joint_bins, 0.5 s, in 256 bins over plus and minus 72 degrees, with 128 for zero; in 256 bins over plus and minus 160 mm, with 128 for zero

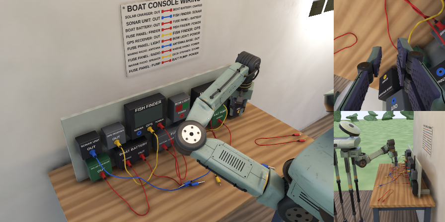R joints -36 106 60 109 -108 -101 -27, 635 -186 228, 15 -15 -98, 80 60 3, 23. Torso joints 611. Base. Camera 52 596 853, 67 -48 -56, -58 -82 1

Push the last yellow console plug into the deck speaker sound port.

110 122 127 136 113 131 214 48 128 128 128 128
